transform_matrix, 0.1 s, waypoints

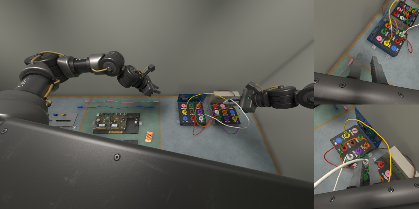R 510 -301 222, 29 53 -80, 95 -25 18, 12. L 506 90 232, 36 -53 -77, -82 -57 0, 21. Base. Head 12 60. Camera 115 13 758, 49 10 -87, 20 -98 0
right matrix: 0.100 0.953 0.286 0.510 0.809 -0.245 0.535 -0.301 0.580 0.177 -0.795 0.222; gripper: 0.012
left matrix: 0.437 -0.823 0.364 0.506 -0.630 -0.569 -0.528 0.090 0.642 0.001 -0.767 0.232; gripper: 0.021
base: 0.000 0.000 0.000
head: 0.202 1.050

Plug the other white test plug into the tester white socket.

right matrix: 0.329 0.897 0.295 0.514 0.741 -0.439 0.508 -0.328 0.585 0.052 -0.809 0.194; gripper: 0.000
left matrix: 0.440 -0.819 0.368 0.506 -0.625 -0.574 -0.529 0.091 0.645 0.002 -0.764 0.233
head: 0.198 1.049
